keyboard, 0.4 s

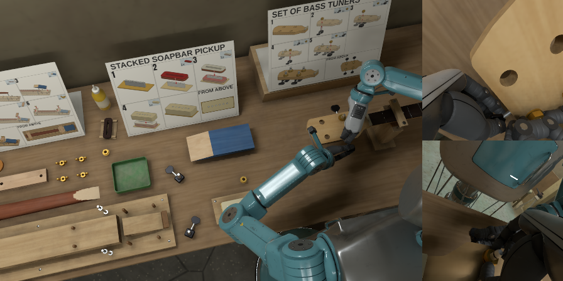R 439 1122 463, -2 100 -4, -35 -4 -94, 10, tips 18 29 106, 18 64 108, 7 44 74. L 449 1141 417, 92 10 38, 8 -100 5, 0, tips 15 -39 124, 24 -54 126, 6 -54 125. Base. Camera 1273, 0 93 36, 100 0 0

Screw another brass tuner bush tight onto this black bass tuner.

R> w2 i1 e16 x10 thumb 1 11 -6 index 2 -12 -7 middle 0 0 -4
